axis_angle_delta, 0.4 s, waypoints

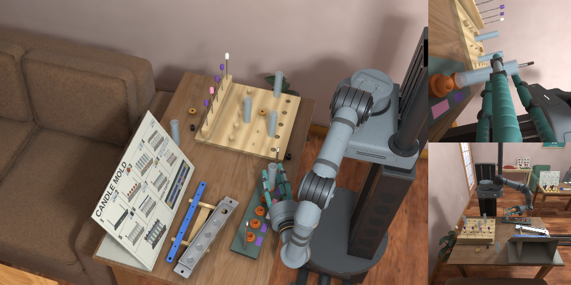R 305 238 109, 38 -92 0, 46 19 87, 51. Base. Camera 241 1234 1498, 16 -60 -78, -97 -25 -1

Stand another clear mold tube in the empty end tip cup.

position: -0.8 1.9 0.1; rotation: 0.96 -0.12 -0.24 1.0; gripper: 5.2
base: 0.0 0.1 0.0
